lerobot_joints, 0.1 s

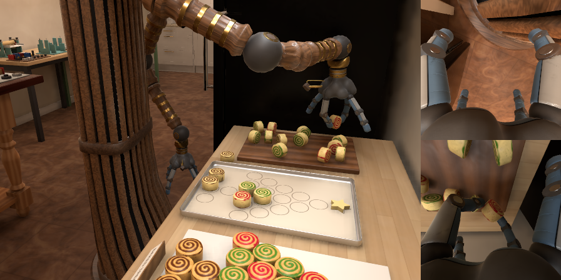R joints 11 62 -81 72 58 -83 14, 755 79 991, 9 8 -99, 70 70 12, 46, tips 0 -32 179, 134 0 167, 0 34 179, -134 0 167. L joints -32 -43 5 84 6 -41 86, 65 298 524, -1 0 -100, -47 -88 0, 195, tips 0 110 179, 110 0 179, 0 -110 179, -110 0 179. Torso joints 522. Base. Camera 540 -1284 1442, -19 91 -38, 98 20 0
{"right_j1.pos": 11.1, "right_j2.pos": 62.2, "right_j3.pos": -80.6, "right_j4.pos": 71.9, "right_j5.pos": 58.3, "right_j6.pos": -82.8, "right_j7.pos": 13.7, "right_grip.pos": 24, "right_thumb_x.pos": 0.0, "right_thumb_y.pos": -31.9, "right_thumb_z.pos": 178.9, "right_index_x.pos": 134.0, "right_index_y.pos": 0.0, "right_index_z.pos": 166.9, "right_middle_x.pos": 0.2, "right_middle_y.pos": 33.7, "right_middle_z.pos": 179.1, "right_ring_x.pos": -134.2, "right_ring_y.pos": 0.0, "right_ring_z.pos": 166.8, "left_j1.pos": -32.1, "left_j2.pos": -43.5, "left_j3.pos": 5.2, "left_j4.pos": 83.9, "left_j5.pos": 5.7, "left_j6.pos": -40.9, "left_j7.pos": 86.1, "left_grip.pos": 100, "left_thumb_x.pos": 0.0, "left_thumb_y.pos": 109.7, "left_thumb_z.pos": 178.9, "left_index_x.pos": 109.7, "left_index_y.pos": 0.0, "left_index_z.pos": 178.8, "left_middle_x.pos": 0.0, "left_middle_y.pos": -109.8, "left_middle_z.pos": 178.8, "left_ring_x.pos": -109.8, "left_ring_y.pos": 0.0, "left_ring_z.pos": 178.8, "t1.pos": 521.9, "forward.pos": 0.0, "left.pos": 0.0, "turn_left.pos": 0.0}

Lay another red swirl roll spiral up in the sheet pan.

{"right_j1.pos": 15.5, "right_j2.pos": 63.0, "right_j3.pos": -83.4, "right_j4.pos": 75.7, "right_j5.pos": 62.5, "right_j6.pos": -83.7, "right_j7.pos": -6.2, "right_grip.pos": 16, "right_thumb_x.pos": 0.0, "right_thumb_y.pos": -30.0, "right_thumb_z.pos": 177.9, "right_index_x.pos": 134.9, "right_index_y.pos": 0.0, "right_index_z.pos": 166.0, "right_middle_x.pos": 0.2, "right_middle_y.pos": 29.2, "right_middle_z.pos": 177.5, "right_ring_x.pos": -134.1, "right_ring_y.pos": 0.0, "right_ring_z.pos": 167.0, "left_j1.pos": -32.1, "left_j2.pos": -43.5, "left_j3.pos": 5.2, "left_j4.pos": 83.8, "left_j5.pos": 5.7, "left_j6.pos": -40.8, "left_j7.pos": 86.1, "left_grip.pos": 100, "left_thumb_x.pos": 0.0, "left_thumb_y.pos": 109.7, "left_thumb_z.pos": 178.9, "left_index_x.pos": 109.7, "left_index_y.pos": 0.0, "left_index_z.pos": 178.8, "left_middle_x.pos": 0.0, "left_middle_y.pos": -109.8, "left_middle_z.pos": 178.8, "left_ring_x.pos": -109.8, "left_ring_y.pos": 0.0, "left_ring_z.pos": 178.8, "t1.pos": 522.1, "forward.pos": 0.0, "left.pos": 0.1, "turn_left.pos": 0.0}
